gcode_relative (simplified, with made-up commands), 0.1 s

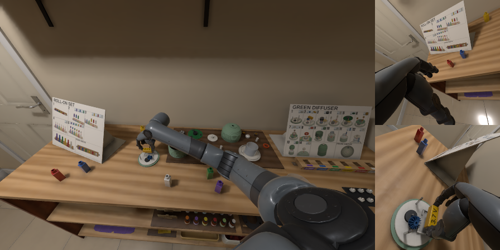R 665 -39 64, 1 -2 -100, 65 76 -1, 29, tips 17 13 124, 26 73 125, 6 45 64, -14 43 56. L 427 428 291, -1 1 -100, -100 0 1, 96, tips 17 13 122, 29 -106 123, 6 -107 125, -18 -107 121. Base. Head -25 38. Camera 128 -37 611, 71 -33 -62, -43 -90 0

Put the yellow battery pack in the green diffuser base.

T1 G91 G1 X-1.1 Y0.2 Z-0.9 A-2.5 B-2.5 C0.4 S13.8
